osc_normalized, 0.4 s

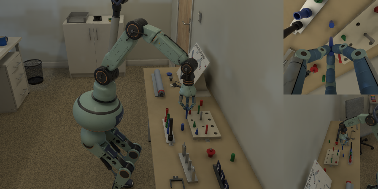R 481 -110 949, 2 0 -100, 84 54 1, 6, tips 0 -9 146, 10 5 146, -10 6 146. Base. Camera 588 -1475 1793, -23 84 -49, 97 26 -1

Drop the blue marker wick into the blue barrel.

[-0.441, -0.219, 0.098, 0.000, 0.000, 0.000, 1.00, 0.000, 0.000, 0.000, 0.000, 0.000, 0.000, 0.000, 0.000, 0.000, 0.000, 0.000, 0.000]
